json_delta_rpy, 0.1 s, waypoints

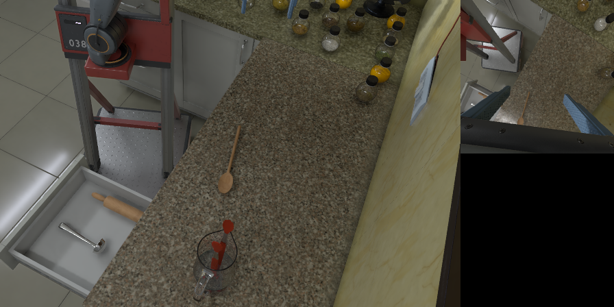R 169 542 1244, 0 0 -100, 0 100 0, 128. Camera 1206 435 1956, -58 3 -82, -6 99 8

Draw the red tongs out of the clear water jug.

{"arm": {"grip": 0.69}}
